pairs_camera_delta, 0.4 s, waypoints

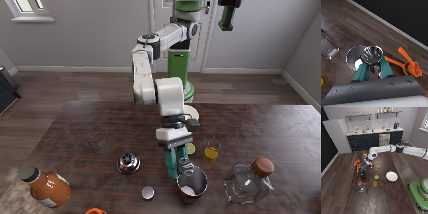R 50 178 446, 11 99 -1, -79 8 -61, 33. Camera 1549, -1 -71 -70

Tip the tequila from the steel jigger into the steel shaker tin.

position x=-8 y=+8 z=-4 rotation rx=+3.2 ry=-27.5 rz=+12.3 grip=-33
